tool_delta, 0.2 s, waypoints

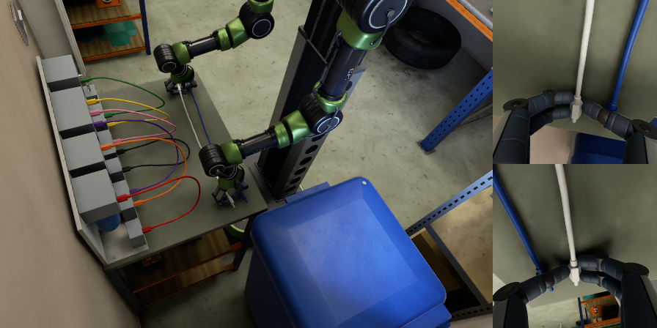R -131 1082 1011, -15 97 18, -95 -9 -31, 10, tips 0 -15 129, 12 11 131, -12 13 131. L 87 1082 526, 3 97 -23, 87 9 48, 11, tips 0 17 128, 12 -10 131, -12 -12 131. Base. Camera 1084, 12 84 53, 99 -14 0

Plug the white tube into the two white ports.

R500501498498500500490t500503499i500500498m500496499 L499502500502499500497t500497499i500502498m500504498 B500500500
